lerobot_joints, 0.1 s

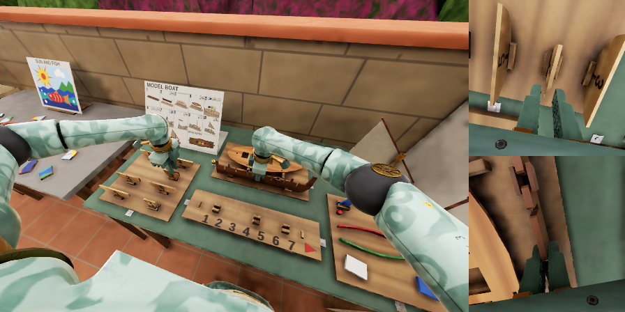R joints 80 -7 -98 48 107 -88 -8, 529 40 34, 1 0 -100, -100 -1 -1, 6. L joints 78 67 -92 102 105 -88 -27, 439 376 72, -1 0 -100, 100 1 -1, 16. Torso joints 348. Base. Head 17 47. Camera 139 24 572, 65 20 -73, 29 -96 0
{"right_j1.pos": 79.8, "right_j2.pos": -6.7, "right_j3.pos": -98.3, "right_j4.pos": 48.0, "right_j5.pos": 107.1, "right_j6.pos": -88.3, "right_j7.pos": -7.6, "right_grip.pos": 5, "left_j1.pos": 78.4, "left_j2.pos": 66.6, "left_j3.pos": -92.1, "left_j4.pos": 101.5, "left_j5.pos": 104.7, "left_j6.pos": -87.8, "left_j7.pos": -26.9, "left_grip.pos": 14, "t1.pos": 348.0, "forward.pos": 0.0, "left.pos": 0.0, "turn_left.pos": 0.0, "pan.pos": 17.1, "tilt.pos": 47.2}

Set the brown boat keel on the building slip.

{"right_j1.pos": 81.8, "right_j2.pos": -5.3, "right_j3.pos": -97.6, "right_j4.pos": 51.7, "right_j5.pos": 108.5, "right_j6.pos": -90.5, "right_j7.pos": -4.9, "right_grip.pos": 0, "left_j1.pos": 78.4, "left_j2.pos": 66.6, "left_j3.pos": -92.1, "left_j4.pos": 101.6, "left_j5.pos": 104.7, "left_j6.pos": -87.8, "left_j7.pos": -26.9, "left_grip.pos": 14, "t1.pos": 348.0, "forward.pos": 0.2, "left.pos": -0.1, "turn_left.pos": 0.0, "pan.pos": 17.1, "tilt.pos": 47.2}
